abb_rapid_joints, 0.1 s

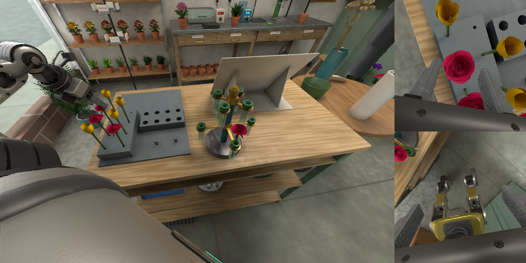R joints 144 30 -104 101 -42 97 -112, 327 -96 422, 0 0 -100, 0 -100 0, 110. L joints 121 122 -107 110 -102 79 -1, 291 572 167, 42 7 -91, 17 -98 0, 53. Torso joints 472. Base. Head 30 48. Camera 108 39 484, 58 33 -74, 50 -87 0
T_ROB_R: MoveAbsJ [144.5,30.2,-103.5,101.0,-41.7,97.0,-111.8], vmax, fine, tool0;
T_ROB_R: g_MoveTo 110.0;
T_ROB_L: MoveAbsJ [120.9,121.8,-107.2,110.2,-101.6,79.3,-0.7], vmax, fine, tool0;
T_ROB_L: g_MoveTo 53.2;
Set_torso [472.4];
Set_base [0.0,0.0,0.0];
Set_head [30.0,48.0];

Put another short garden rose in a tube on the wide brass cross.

T_ROB_R: MoveAbsJ [144.5,30.2,-103.5,101.1,-41.8,97.0,-111.8], vmax, fine, tool0;
T_ROB_L: MoveAbsJ [122.0,121.5,-111.9,108.8,-103.4,75.3,-0.8], vmax, fine, tool0;
T_ROB_L: g_MoveTo 50.2;
Set_base [-0.1,0.0,0.0];
